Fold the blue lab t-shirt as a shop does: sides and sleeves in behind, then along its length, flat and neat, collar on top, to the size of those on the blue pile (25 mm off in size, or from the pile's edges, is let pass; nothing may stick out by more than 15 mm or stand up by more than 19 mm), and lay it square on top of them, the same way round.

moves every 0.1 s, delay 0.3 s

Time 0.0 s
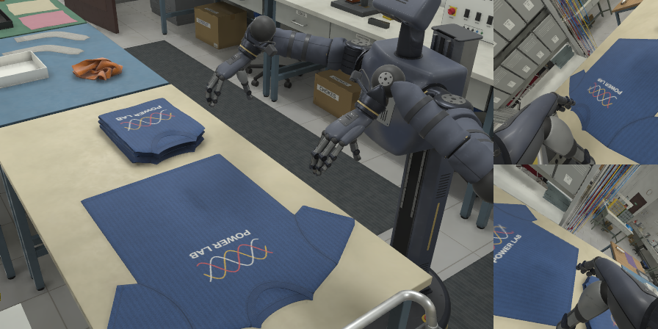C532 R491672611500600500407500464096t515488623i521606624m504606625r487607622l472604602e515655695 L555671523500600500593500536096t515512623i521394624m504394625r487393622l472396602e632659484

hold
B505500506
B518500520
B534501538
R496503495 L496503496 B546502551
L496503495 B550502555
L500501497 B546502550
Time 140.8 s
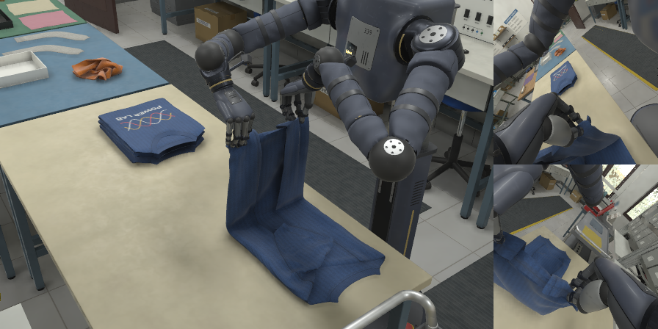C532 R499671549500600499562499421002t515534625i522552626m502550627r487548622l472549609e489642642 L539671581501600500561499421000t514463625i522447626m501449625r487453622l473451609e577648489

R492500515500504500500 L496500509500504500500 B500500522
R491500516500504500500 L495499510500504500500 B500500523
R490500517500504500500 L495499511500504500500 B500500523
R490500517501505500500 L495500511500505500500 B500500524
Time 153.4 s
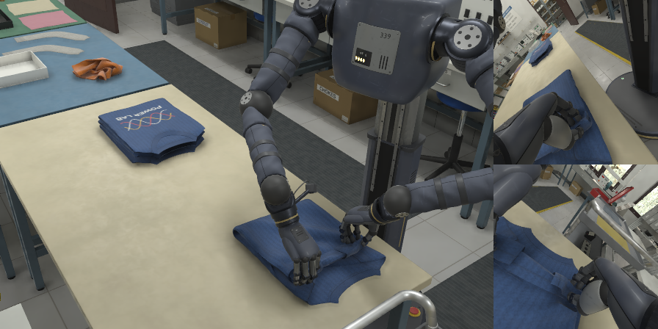C532 R538735497500600500559500420024t515529624i521567627m502569627r486570624l469573612e509668591 L579735528500600500559500420023t515470624i521432626m502431626r486428623l470427612e662655495

R502499498t500502500 L502499497
R502499498 L502499497l500499500e501496498
R502499498 L502499498e501496498
R502499498 L502499498e501497499
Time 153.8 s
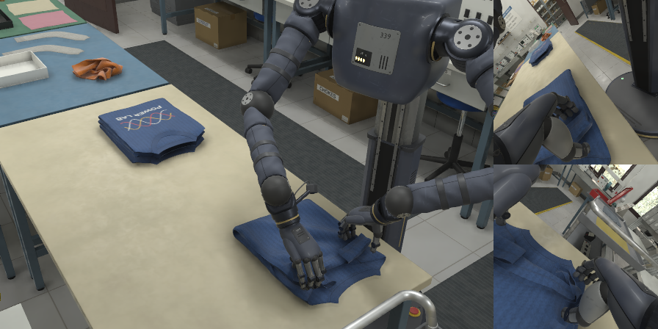C532 R539734496500600500559500420062t515508624i521585625m504585625r487584622l472586610e510668590 L579735527500600500559500420061t515491624i521415625m504415625r488416622l473414609e662655495

R502499498 L502499498
R502499497 L502499498
R501499497 L502499498
R501499498 L501499498
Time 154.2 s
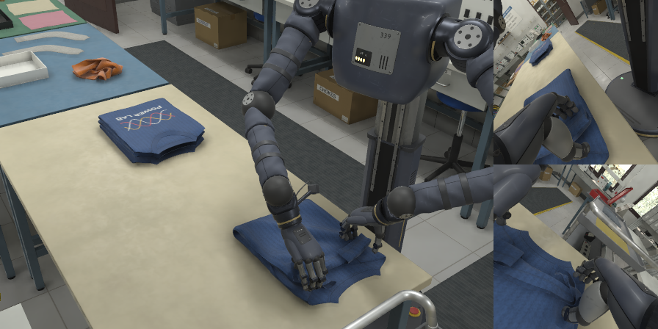C532 R539734495500600500559500420061t515509624i521585626m504585625r488585622l472587609e511668589 L580735526500600500559500420061t515491624i521415625m504415625r488415622l473413609e663654495

R502499498 L501499498500499500500
R502499498 L502499498
hold
hold
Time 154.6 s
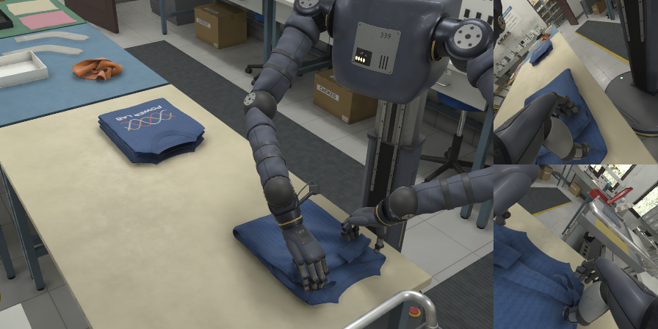C532 R540734494500600500559500420061t515509624i521585626m504585625r488585622l472587609e512667588 L581734525500600500559500420061t515491624i521415625m504415625r488415622l473413609e663653495

hold
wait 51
R499501501500499500500t500505500i500495500m500495500r500495500l500495500 L498501501t500497501i500501501r500506500l500506500
R498503502 L497503501t500487499i500507500m500503499
R498505503 L498506501t500496500i500504500m500504500r500503500l500502500
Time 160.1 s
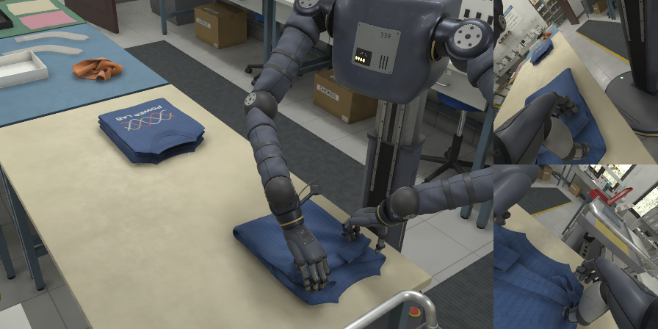C532 R541733493500600500559500420061t515509624i521585626m504585625r488585622l472587609e512667587 L581734524500600500560500420061t515491624i521415625m504415625r488415622l473413609e664652495

R500506502t500510500i500496500 L499507500500501500500t500490499i500505499r500503500l500502500
R503505497t499500500i500499500 L502505497t502477495i500513498m500509499r500505500l500505500
R506502493t500499500 L505503494t500502500i500501500m500502500r500500499l500501500
R507500491e506495490 L507502491i500497501r500498500
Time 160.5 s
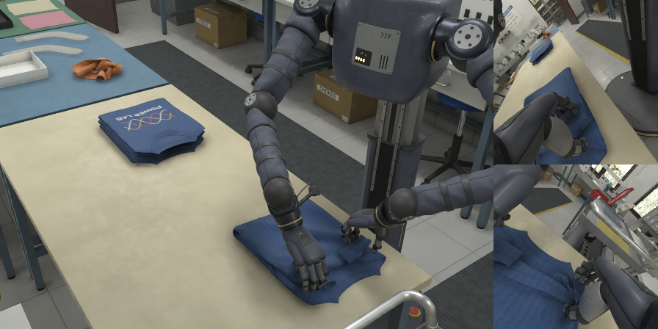C532 R540735494500600500560500420051t515514624i521580626m504580625r488580622l472582609e512667587 L581736525500600500560500420049t515484624i521420625m504418625r488420622l473418609e663653495

R507500491e505494490 L507501491l500497500
R507500491e506494490 L507500491
R506500491e507493490 L507500491
R507501492e508493490 L506500491
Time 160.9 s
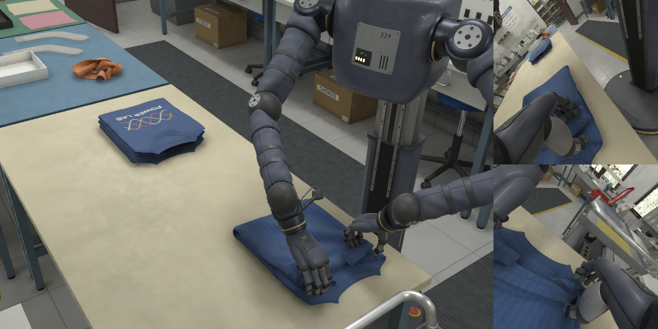C532 R542736491500600500560500420050t515515624i521579626m504580625r488580622l472582609e515667585 L582737522500600500559500420045t515482624i521422625m504421625r488421621l472419609e664653495

R507501492e508494490 L506500491
R507500491e509494490 L507500491
R506500491e510494490 L507500491
R506499492e510493490 L507499492
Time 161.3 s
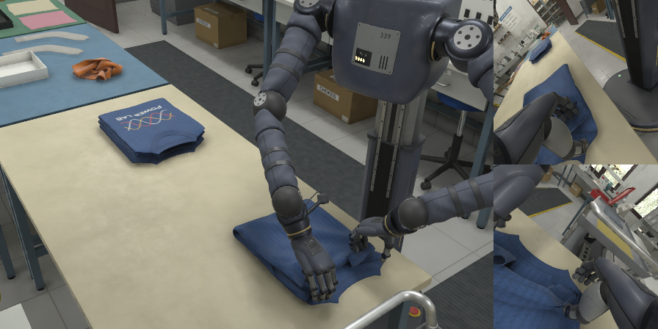C532 R545736488500600500560500420050t515514624i521579626m504580625r488580622l472582609e518664580 L585737518500600500559500420050t515485624i521420626m504421625r488420622l472419609e666652495

R506499492e511493490 L507499492
R506499492e511493491 L506499491
R507499492e511493491 L506499491
R504498494e509495493 L505498493
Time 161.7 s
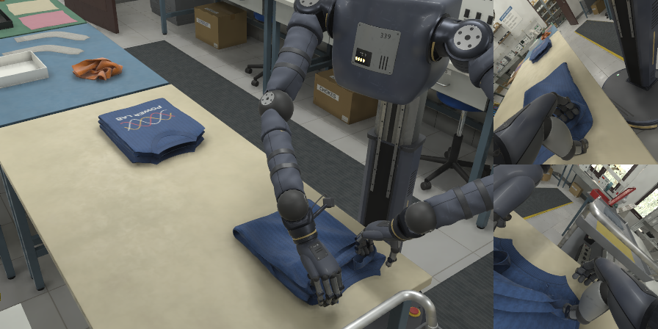C532 R548736484500600500560500420050t515514624i521579626m504580625r488580622l472582609e522661575 L588737514500600500559500420050t515485624i521420626m504421625r488420622l472419609e668651495

R503498496 L504498495
R502499498
hold
hold
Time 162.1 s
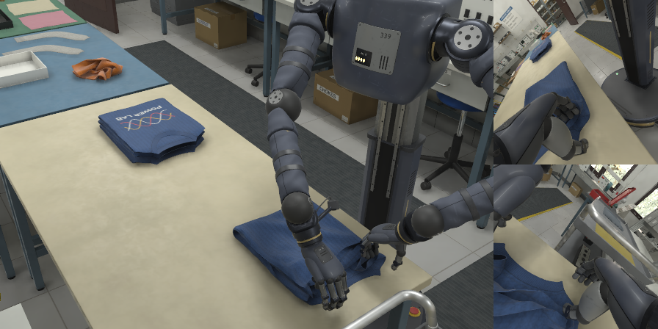C532 R550736481500600500560500420050t515514624i521579626m504580625r488580622l472582609e527658571 L591736511500600500559500420050t515485624i521420626m504421625r488420622l472419609e670649495

hold
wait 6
R499495500 L502495498
R499489501499500500500 L503489497
R497482504 L501483498500499500500
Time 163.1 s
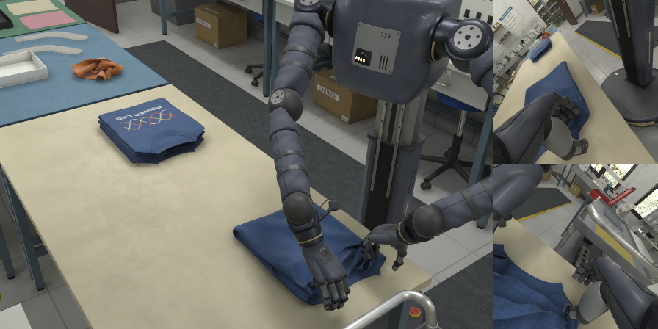C532 R551735480500600500560500420050t515514624i521579626m504580625r488580622l472582609e528658571 L591736510500600500559500420050t515485624i521420626m504421625r488420622l472419609e670649495

R494479508 L498479502
R490480512 L494479506
R487484517 L490484509
R486492521 L486491513
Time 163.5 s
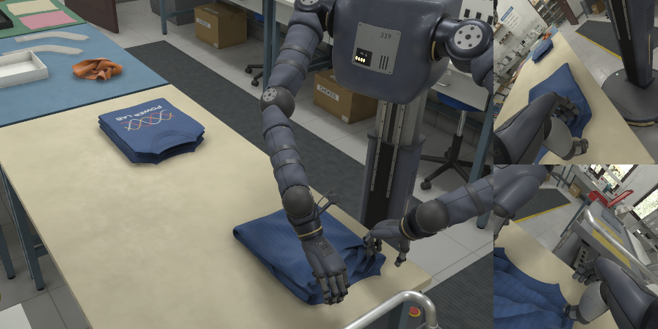C532 R550730481500600499560499420050t515514624i521579626m504580625r488580622l472582609e522658573 L591731509500600500560500420050t515485624i521420626m504421625r488420622l472419609e672646495

R485497522e473498518 L485496515
R484500522e476498518 L484499516
R484499521e479500519 L483500516
R484500522 L483500517
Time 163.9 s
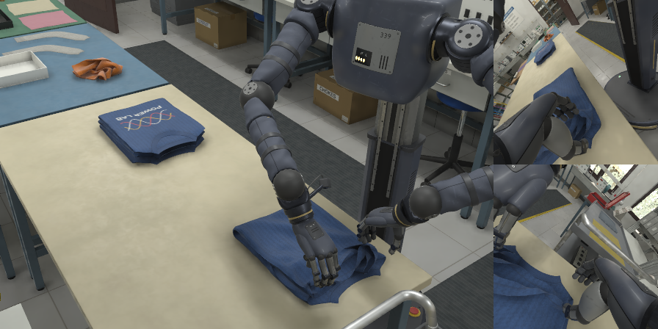C532 R544725489500600499560499420050t515514624i521579626m504580625r488580622l472582609e510657580 L587725514500600500560500420050t515485624i521420626m504421625r488420622l472419609e671645494

R484500522 L484500519
R484500522 L483500519
R486500521 L483500519e484507497
R488500518 L486499516
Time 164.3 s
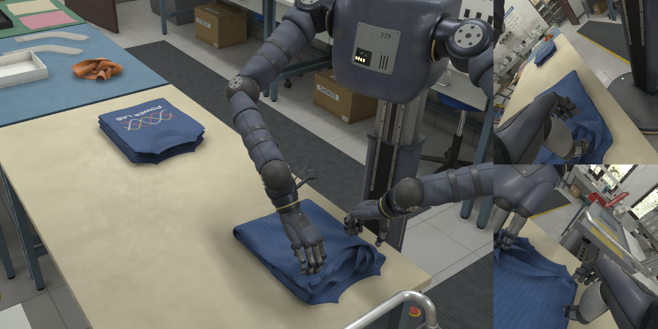C532 R537724498500600499560499420050t515514624i521579626m504580625r488580622l472582609e500657589 L580725521500600500560500420050t515485624i521420626m504421625r488420622l472419609e666649493

R492501513 L490499511
R496500506 L495500505
R499500502
hold
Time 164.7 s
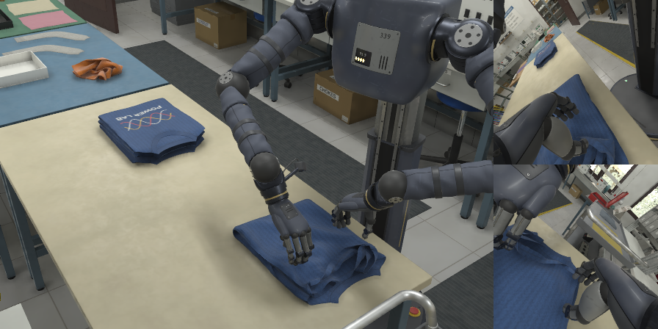C532 R532724506500600499560499420050t515514624i521579626m504580625r488580622l472582609e493657597 L573725528500600500560500420050t515485624i521420626m504421625r488420622l472419609e659652493

hold
L499501499498500498500t500504501i500497500m500496500r500496500l500496500
L499502498495501497500t500510501i500490500m500490500r500490500l500491499
L498503497492502495500
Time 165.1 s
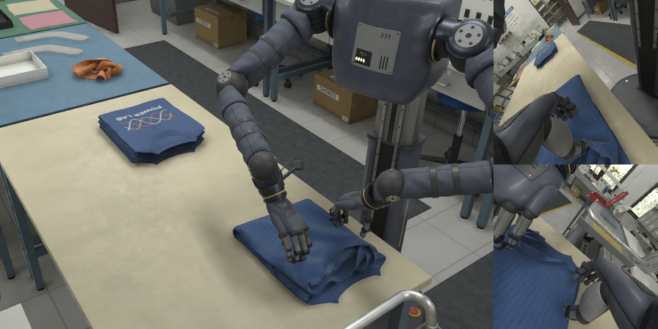C532 R531724507500600499560499420050t515514624i521579626m504580625r488580622l472582609e492657599 L573725529500600500560500420050t515485624i521420626m504421625r488420622l472419609e658653493

L497504496491502493500
L497504495490502492500l500498500
L497505494489502493500
L497505494489501493500l500499500
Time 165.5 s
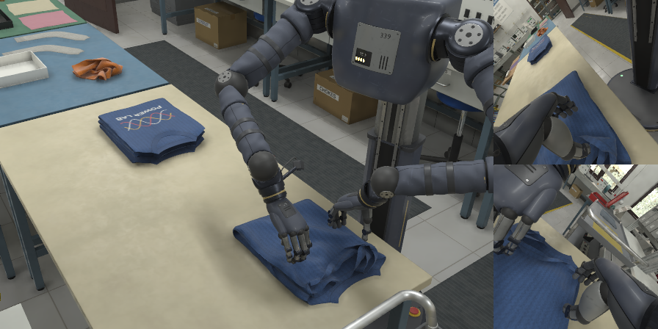C532 R531724508500600499560499420050t515514624i521579626m504580625r488580622l472582609e492657599 L572726528506599492558490419067t515494625i521411626m504412625r488411622l472410608e655653492

L497504495490501493500
L498503496492502494500
L499503497494502496500
hold
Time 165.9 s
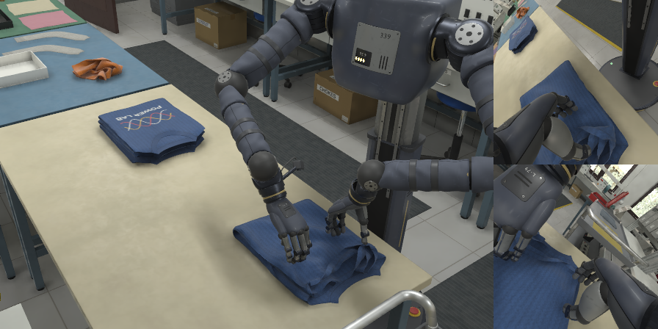C532 R531724507500600499560499420050t515514624i521579626m504580625r488580622l472582609e492657599 L571728525516596476554471421070t515495625i521411626m504411625r488410622l472408608e647654491

L500500500499500499500
hold
hold
L500502500
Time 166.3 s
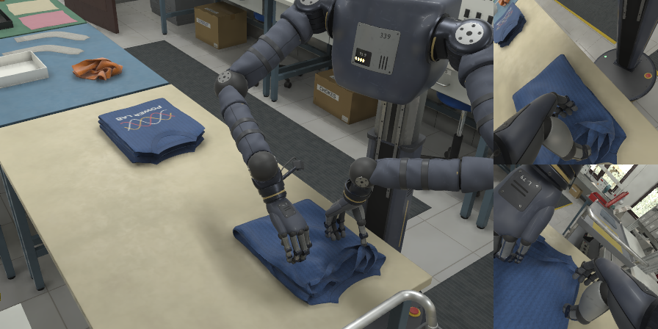C532 R531724507500600499560499420050t515514624i521579626m504580625r488580622l472582609e492657599 L571729523520593469551463423070t515495625i521411626m504411625r488410622l472408608e643655491

L501505500
L502507499
L503508498
L504508497
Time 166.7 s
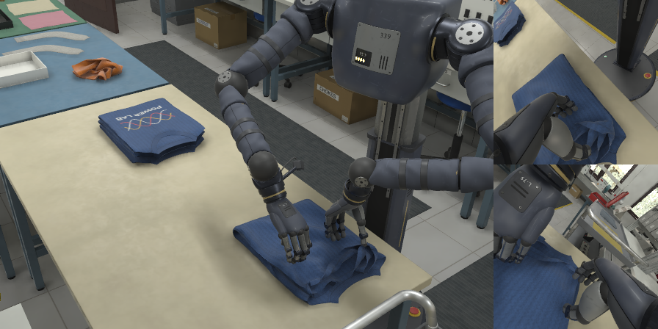C532 R531724507500600499560499420050t515514624i521579626m504580625r488580622l472582609e492657599 L571729523521593469551462423070t515495625i521411626m504411625r488410622l472408608e642655491

L505507496
L506504494
L506502493
L507501492
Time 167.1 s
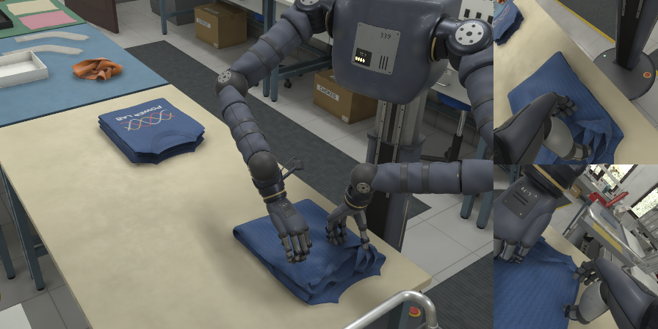C532 R531724507500600499560499420050t515514624i521579626m504580625r488580622l472582609e492657599 L572733522521593469551462423070t515495625i521411626m504411625r488410622l472408608e643656492

L507500493
L507500493
L507500493
L507500493
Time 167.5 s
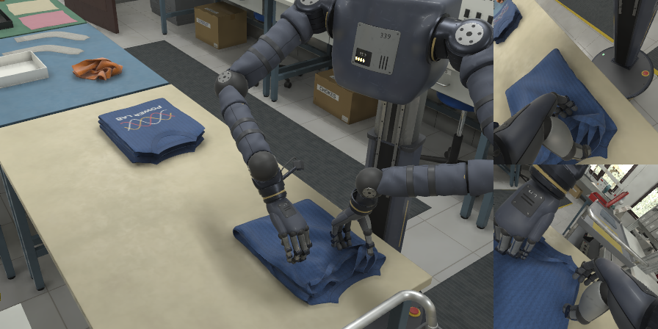C532 R531724507500600499560499420050t515514624i521579626m504580625r488580622l472582609e492657599 L575734519521593469551462423070t515495625i521411626m504411625r488410622l472408608e646655492

L507500493
L507500493
L507500493
L508501494
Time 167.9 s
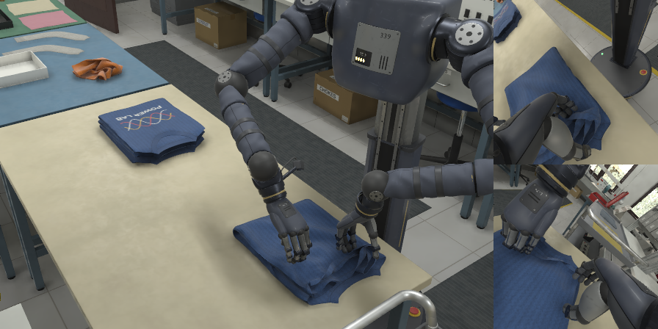C532 R531724507500600499560499420050t515514624i521579626m504580625r488580622l472582609e492657599 L578734516521593469551463423070t515495625i521411626m504411625r488410622l472408608e649654491

L508501494
L508500494
L508500494
L509501494
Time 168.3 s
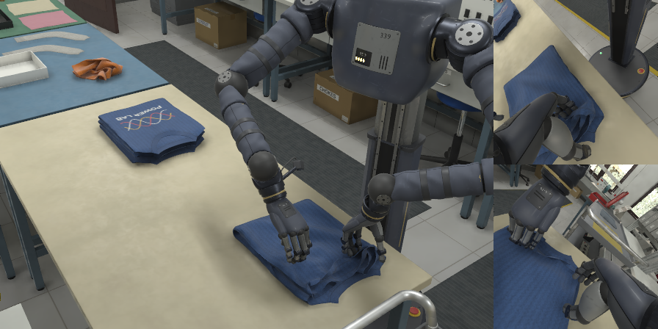C532 R531724507500600499560499420050t515514624i521579626m504580625r488580622l472582609e492657599 L582734513521593469551463423070t515495625i521411626m504411625r488410622l472408608e652652491

L508501495
L508500495
L508500494
L508500494
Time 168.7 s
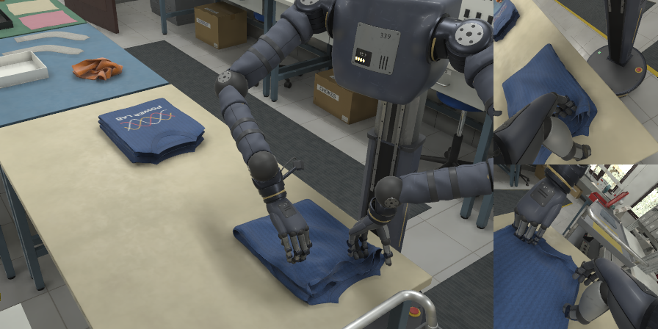C532 R531724507500600499560499420050t515514624i521579626m504580625r488580622l472582609e492657599 L585734510521593469551463423070t515495625i521410626m504411625r488410622l472408608e656651491

L508500494
L508500493
L508500493e506493499
L508500494
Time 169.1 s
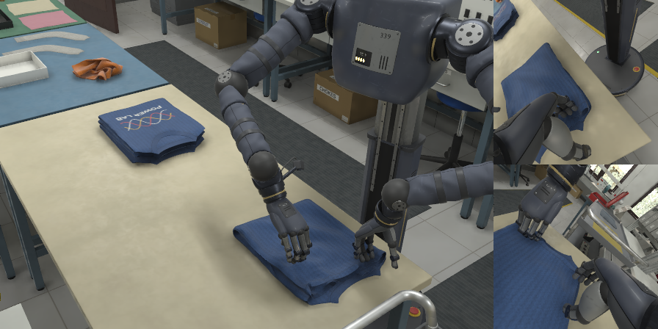C532 R531724507500600499560499420050t515514624i521579626m504580625r488580622l472582609e492657599 L588734508521593469551463423070t515495625i521410626m504411625r488410622l472408608e659649491

L507500494
L506500495
L504499496
L502499498
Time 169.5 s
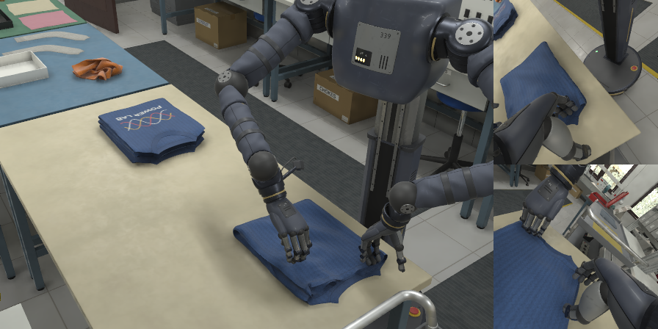C532 R531724507500600499560499420050t515514624i521579626m504580625r488580622l472582609e492657599 L592734505521593469551463423070t515495625i521410626m504411625r488410622l472408608e662647491

hold
L500500500
hold
R500500500501500501500
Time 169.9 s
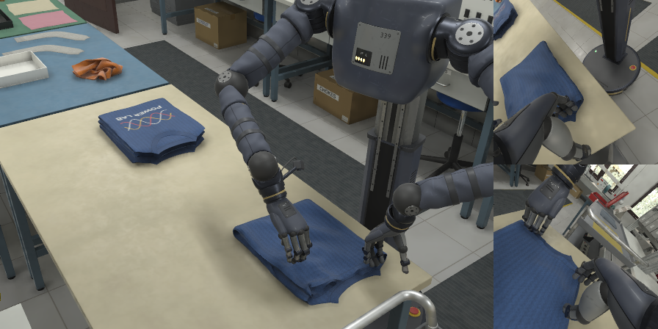C532 R531724507500600499560499420050t515514624i521579626m504580625r488580622l472582609e492657599 L593734504521593469551463423070t515495625i521410626m504411625r488410622l472408608e663646491

R501503500502501502500 L501497499
R503506499504502503500 L502494498501500501500
R505510498507503505500 L502490496502500501500
R506513497508504506500 L503486496502500501500
R507514495508503505500 L503484497502499502500
R506513494506502504500 L502484499503499502500
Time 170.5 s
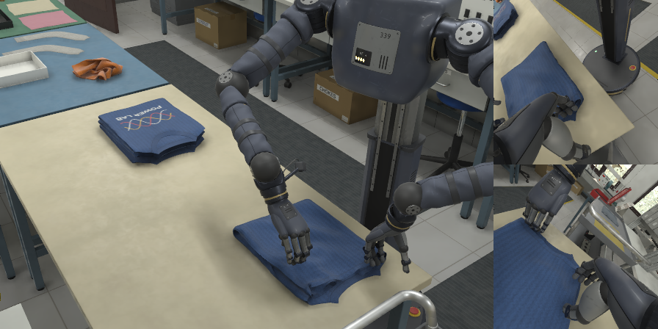C532 R531726508498600503559503419050t515514624i521579626m504580625r488580622l472582609e493657597 L594733503520593469551463423070t515495625i521410626m504411625r488410622l472408608e664645491

R506511492 L501484499503498502500
R507510492 L501484500503498502500
R508507490 L502485501503497502500
R508504488 L502486502503496502500
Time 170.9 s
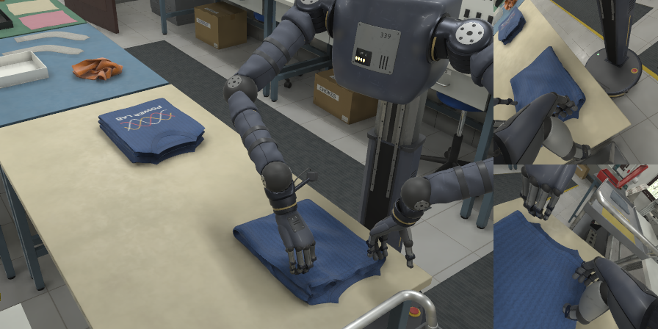C532 R534731506491599514555517418050t515514624i521579626m504580625r488580622l472582609e499657590 L595727502518594473553467422070t515495625i521410626m504411625r488410622l472408608e668641491

R509502486 L502487502503496502500
R509501486500500501500 L501488502503497502500
R508501486 L501489503503496502500
R507501486 L501489502502496502500
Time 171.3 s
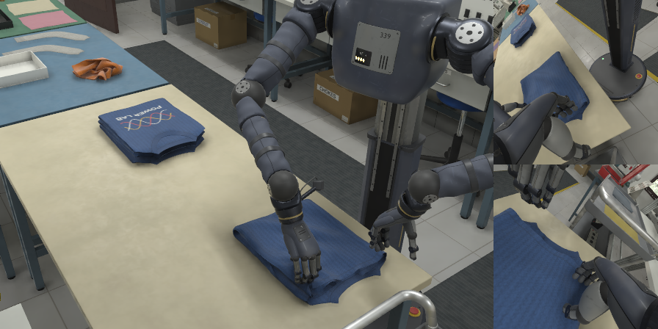C532 R537735501491598515554517418050t515514624i521579626m504580625r488580622l472582609e505658585 L595720503516596478557472423070t515495625i521410626m504411625r488410622l472408608e672638492

R508501487 L501490502502496502500
R509501487 L501490502503496502500
R509500486 L501490503503495502500
R508498487 L502490503502495503500
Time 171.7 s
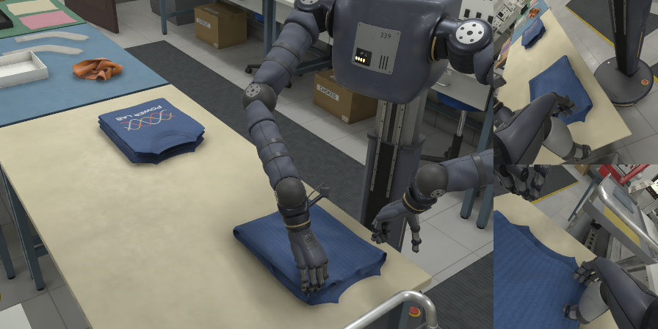C532 R540735495490598515554518418050t515514624i521579626m504580625r488580622l472582609e512658579 L596715504514597483562477425070t515495625i521410626m504411625r488410622l472408608e675635493

R507494490 L502489505503494503500
R506490492 L502488505503493503500
R503487495e497491495 L501489504502494502500
R502485498 L501491503502495502500
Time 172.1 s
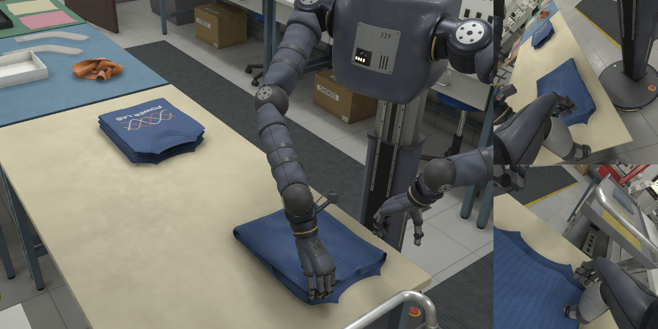C532 R544735489490598515554518418050t515514624i521579626m504580625r488580622l472582609e519657574 L596711505512598487568482429070t515495625i521410626m504411625r488410622l472408608e679633494

R501484500 L500493502502496502500
R502484500 L501494501501496501500
R501487501 L501496501
R501491501 L500498501500498501500
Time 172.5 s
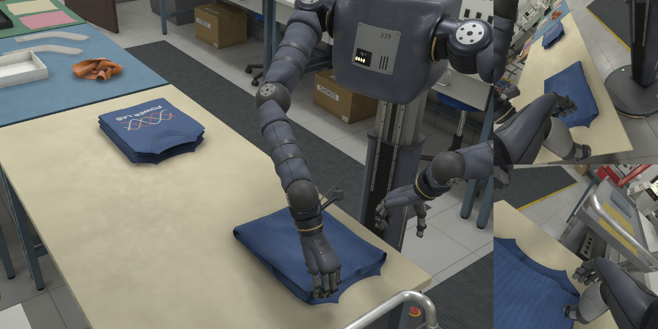C532 R546730487490598515554518418050t515514624i521579626m504580625r488580622l472582609e519654572 L597706507509599492575488435070t515495625i521410626m504411625r488410622l472408608e683630496

R500495500
L500499500501500500500
hold
L500500500500500500500
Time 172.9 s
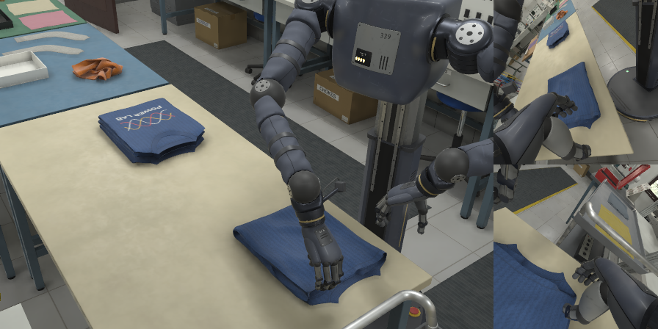C532 R546725487490598515554518418050t515514624i521579626m504580625r488580622l472582609e516652572 L597705507508599493578489438070t515495625i521410626m504411625r488410622l472408608e684629496

hold
R499498501t500496500i500505500m500504500r500504500l500504500 L500499500t500498500i500503500m500504500r500504500l500504501
R497491503499501499500t500495500m500505500r500505500l501504500 L497495498500497501500i500504500r500505500l500505501
R494483505498502498500 L493491495501494502500t500498500m500504500
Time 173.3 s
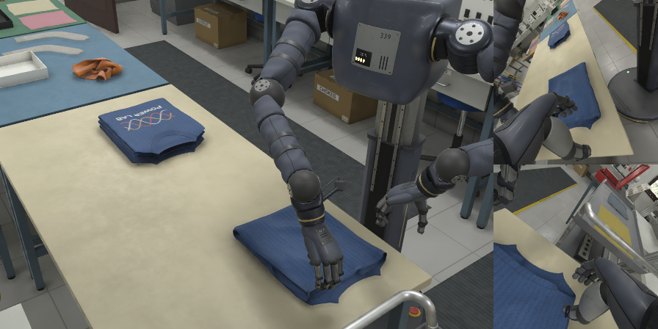C532 R546724487490598515554518418050t515514624i521579626m504580625r488580622l472582609e516652572 L597704507508599494578490438070t515495625i521410626m504411625r488410622l472408608e684629497

R489473508497504498500i500502500l500501500 L488486493502490503500t500498500i500503500
R486466512496505497500l500501500 L485483492502487504500t500497500
R484465514496505497500 L483483492502485504500
R483469516496505497500e469488522 L482484492502485504500t500494500i500503500m500503500
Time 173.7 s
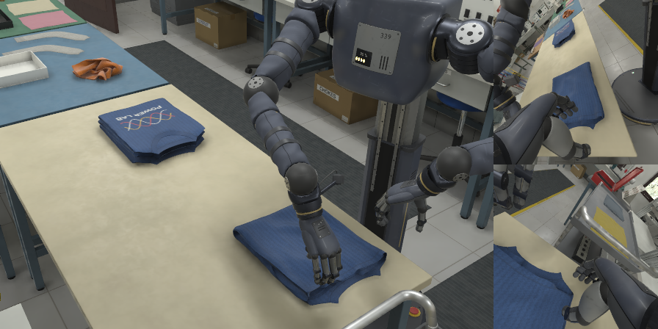C532 R545719488492599513553515416059t515510624i521584626m504584625r487585622l473586609e512651574 L595702506506600495582492443064t515494625i521414626m504415625r488415622l472413609e685628497

R482473516496507497500 L482487492502485504500t500499500i500501500m501500500
R481477517497508498500 L482489492501485503500t500493500i500504500m500502500
R480480519497509499500 L480490492500485502500t500502500i500499500m500499500
R479480520497509499500 L479490493500485502500
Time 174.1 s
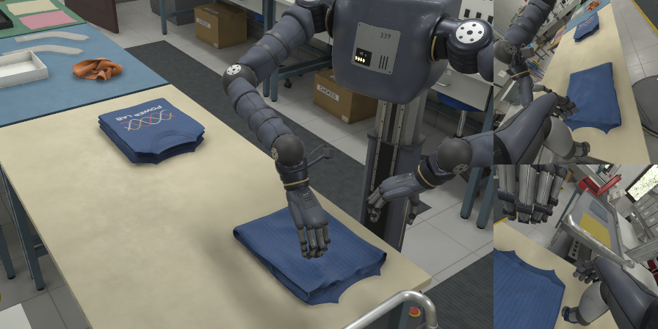C532 R538705494496600506546507412060t515509624i521584626m504584625r487585622l473587609e498646583 L587695502501600499593499462058t515489625i521417626m504417625r488415622l472413609e685627496

R478480522497509499500 L479491494500485502500
R477482523497509499500 L479492494499485502500e488503493
R477484524497510499500 L478493495499485502500
R476486525497510499500 L477494495500484502500
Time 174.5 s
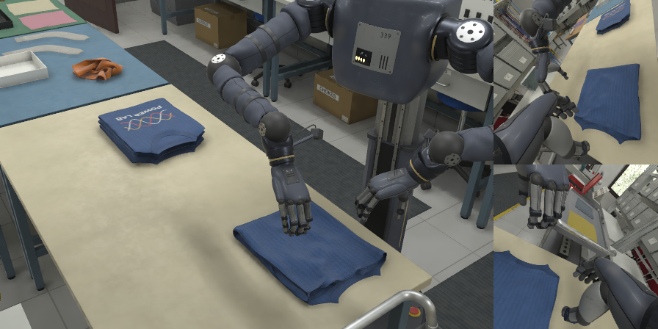C532 R529696502499600501534502406060t515509624i521584626m504584625r487585622l473587609e487644595 L579691499498600500599502484058t515490625i521417626m504416625r488415622l472413609e682628495

R474489527497509499500 L477496496500484502500
R474491527497509499500e486494536 L477497496500485502500
R478494523498507499500 L481498497500488501500
R484497517499505499500 L486498498500491501500
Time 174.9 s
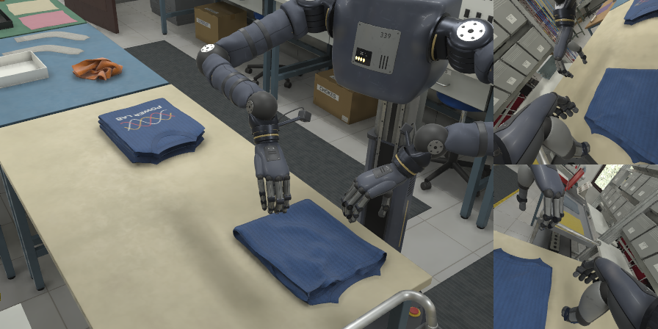C532 R519689513500600496520496402060t515509624i521584626m504584625r487585622l473587609e479642609 L569688497495600499600505507060t515491625i521416626m504416625r488415622l472413609e675631492

R492499509 L493499499500495501500
R498500502500501500500
hold
hold
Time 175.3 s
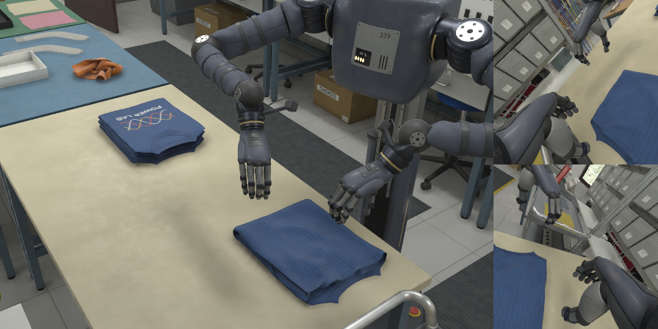C532 R510687522501600493510493401060t515509624i521584626m504584625r487585622l473587609e475640622 L561687496494600498597507523060t515491625i521416626m504416625r488415622l472413609e668636489

hold
hold
B500500502
B500500507
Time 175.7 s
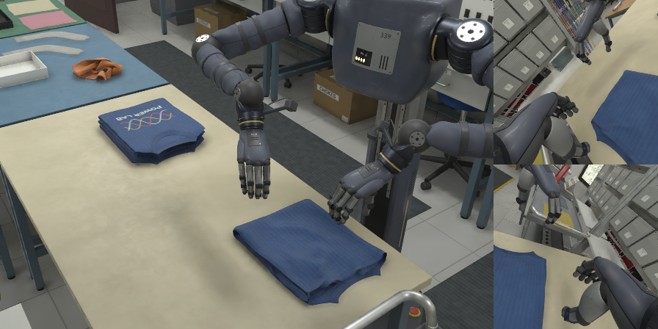C532 R511687522501600493510493401060t515509624i521584626m504584625r487585622l473587609e475640623 L561687495493600498597507524060t515491625i521416626m504416625r488415622l472413609e668636489

B500500515
B500500524
B500500532
L501500499 B500500540
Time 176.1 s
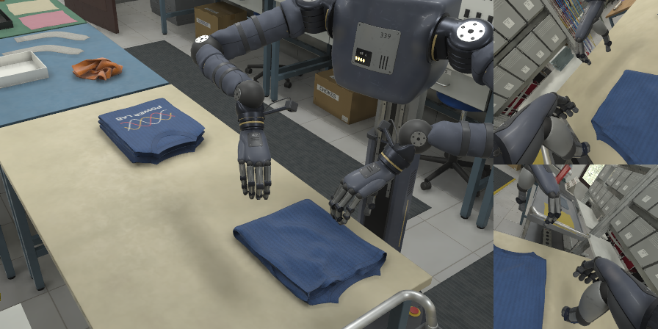C532 R511687521501600493511493401060t515509624i521584626m504584625r487585622l473587609e475640622 L562687495493600498597507525060t515491625i521416626m504416625r488415622l472413609e668636490

R501499500 B500500546
L501500500 B500500553
R501500500 B500500559
R501500500 B500500564
